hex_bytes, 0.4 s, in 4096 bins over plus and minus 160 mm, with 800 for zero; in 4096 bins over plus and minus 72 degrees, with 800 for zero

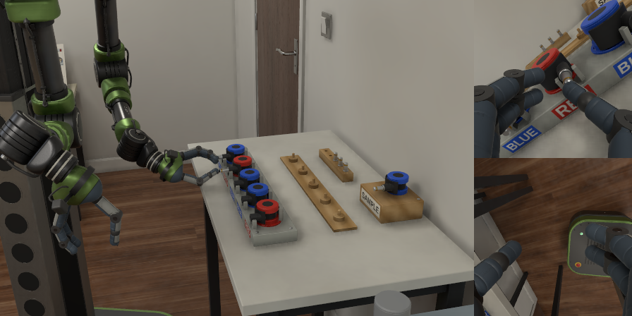R -289 536 893, 14 99 -1, -99 14 4, 62, tips 0 -40 146, 12 39 147, -12 39 146. L -84 605 1398, 99 4 12, 6 70 -71, 17, tips 0 18 145, 12 -16 147, -12 -17 147. Base. Camera 1510, -1 39 92, 100 3 0

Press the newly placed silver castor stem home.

7F07DF8047FB8028008148008008008008008008008008008BE71E6ED7F877978BDF480080080080080080080080080080F809801
